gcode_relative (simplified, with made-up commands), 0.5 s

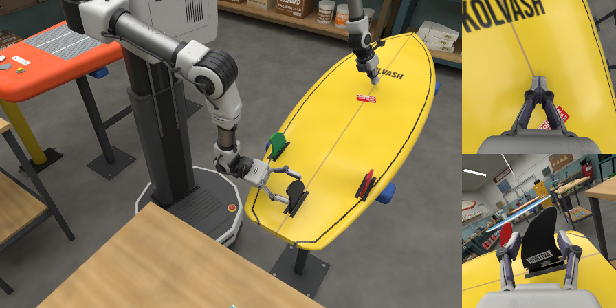R 623 -16 52, 97 26 4, 25 -86 -44, 67. L 449 731 12, 33 42 -85, 94 -20 27, 0. Camera 975 -548 773, -55 48 -69, 67 74 -1

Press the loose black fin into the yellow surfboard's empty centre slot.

T1 G91 G1 X2.4 Y1.0 Z-7.6 A-0.3 B1.8 C-0.1 S57.3
T2 G91 G1 X0.6 Y-0.6 Z-4.2 A0.0 B0.0 C0.0 S0.4
